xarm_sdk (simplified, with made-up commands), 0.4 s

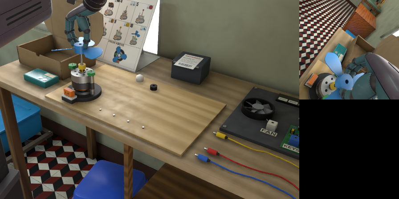R 471 -3 194, -1 -2 -100, 42 91 -2, 31, tips 16 21 124, 24 67 125, 6 67 126, -10 43 56, -22 42 51. Base. Camera -455 -411 583, 84 16 -51, 20 -98 3
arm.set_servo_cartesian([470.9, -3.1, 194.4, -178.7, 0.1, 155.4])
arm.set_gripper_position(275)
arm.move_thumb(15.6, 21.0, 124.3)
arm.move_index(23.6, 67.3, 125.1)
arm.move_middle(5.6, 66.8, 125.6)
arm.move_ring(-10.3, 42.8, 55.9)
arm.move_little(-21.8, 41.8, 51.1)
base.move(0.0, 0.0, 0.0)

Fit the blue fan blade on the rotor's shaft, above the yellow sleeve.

arm.set_servo_cartesian([472.2, -3.1, 193.0, -178.6, 1.1, 157.9])
arm.set_gripper_position(146)
arm.move_thumb(16.3, 38.8, 120.4)
arm.move_index(22.5, 59.6, 123.0)
arm.move_middle(5.4, 56.0, 121.6)
arm.move_ring(-10.6, 43.1, 55.6)
arm.move_little(-21.4, 41.8, 51.2)
base.move(0.2, 0.1, 0.0)
